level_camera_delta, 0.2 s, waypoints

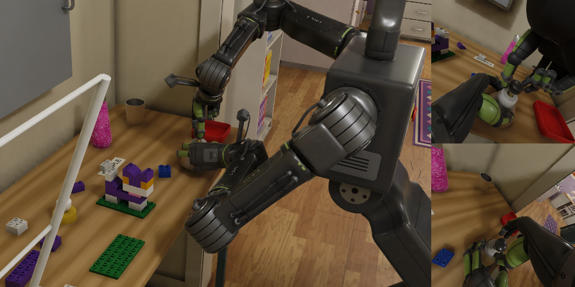R 3 669 1362, -1 100 -2, -12 2 99, 42, tips 15 18 124, 24 75 125, 6 75 126, -10 40 66, -22 39 59. L 6 730 1357, -14 48 87, 99 0 16, 56, tips 15 -13 124, 24 -80 125, 6 -88 126, -10 -43 56, -22 -42 51. Base. Camera 771, 3 46 89, 100 -7 0

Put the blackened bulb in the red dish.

R500499499500500500489t500504500i500494500m500492500r500500500l500500500 L499501500499500500486t501464491i498520496m499518497r500500500l501501500 B500500500
